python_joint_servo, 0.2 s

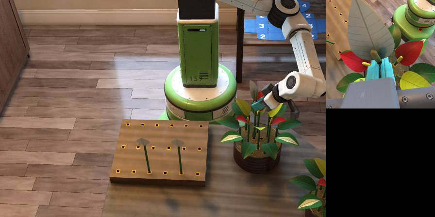R joints -84 74 100 71 -108 -102 131, 656 261 1042, -32 -56 -77, -86 50 0, 6. Torso joints 582. Base. Camera 1972 163 2351, -70 -13 -71, -10 99 -8
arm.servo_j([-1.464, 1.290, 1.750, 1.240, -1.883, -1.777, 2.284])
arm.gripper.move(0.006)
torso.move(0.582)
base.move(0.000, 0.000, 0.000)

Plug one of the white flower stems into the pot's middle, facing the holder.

arm.servo_j([-1.460, 1.290, 1.750, 1.237, -1.881, -1.781, 2.292])
arm.gripper.move(0.000)
